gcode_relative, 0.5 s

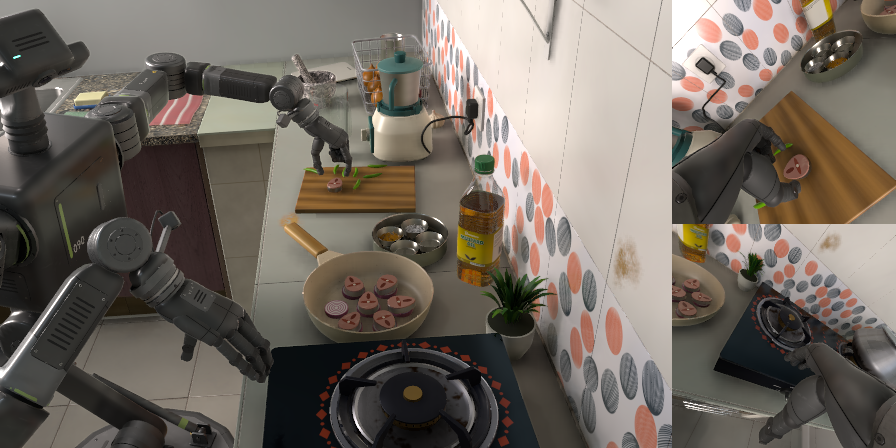R 433 -243 985, 0 0 -100, 100 0 0, 96, tips 15 -12 123, 21 106 124, 4 106 125, -13 107 122, -28 104 102. L 417 533 863, 0 -1 -100, -100 2 0, 32, tips 15 -14 124, 15 -79 125, 7 -44 74, -10 -40 66, -21 -39 59. Base. Camera 763 -859 1631, -21 81 -54, 98 20 -7

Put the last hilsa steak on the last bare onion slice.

T1 G91 G1 X0.5 Y-0.1 Z-0.2
T2 G91 G1 X0.2 Y0.1 Z-8.9 A0.0 B0.0 C0.0 S31.3
T2 M100 (thumb) -0.1 -1.4 0.0
T2 M100 (index) 0.0 1.2 0.0
